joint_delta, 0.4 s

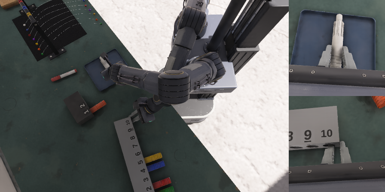R joints -73 82 -11 56 138 -43 79, 405 378 27, 61 18 -77, 30 -95 1, 13. L joints 24 40 29 107 -17 19 131, 520 113 28, 33 -50 -80, -84 -55 0, 24. Torso joints 483. Camera 360 611 987, -2 -34 -94, -100 3 1

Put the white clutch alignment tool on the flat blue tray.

R500500500499500500500497 L501506497500500494496476
